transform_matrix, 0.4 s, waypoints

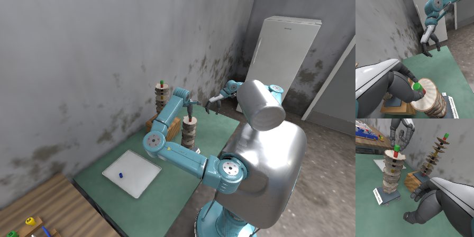R 431 -253 266, -17 25 -95, 83 55 0, 41, tips 15 17 125, 23 72 126, 6 73 125. L 464 -36 341, -18 -11 -98, -56 83 1, 14, tips 15 -26 125, 16 -66 126, 7 -45 65. Base. Camera 5 625 930, 51 -60 -61, -74 -67 4
right matrix: -0.528 0.832 -0.169 0.431 0.792 0.555 0.254 -0.253 0.305 0.000 -0.952 0.266; gripper: 0.041; thumb: 0.015 0.017 0.125; index: 0.023 0.072 0.126; middle: 0.006 0.073 0.125
left matrix: -0.810 -0.559 -0.180 0.464 -0.548 0.829 -0.109 -0.036 0.210 0.010 -0.978 0.341; gripper: 0.014; thumb: 0.015 -0.026 0.125; index: 0.016 -0.066 0.126; middle: 0.007 -0.045 0.065
base: 0.000 0.000 0.000

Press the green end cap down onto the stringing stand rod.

right gripper: 0.038; thumb: 0.015 0.021 0.125; index: 0.023 0.073 0.125; middle: 0.006 0.074 0.125
left matrix: -0.825 -0.550 -0.132 0.465 -0.532 0.833 -0.151 -0.038 0.193 -0.054 -0.980 0.359; gripper: 0.019; thumb: 0.015 -0.023 0.125; index: 0.016 -0.070 0.126; middle: 0.006 -0.044 0.073
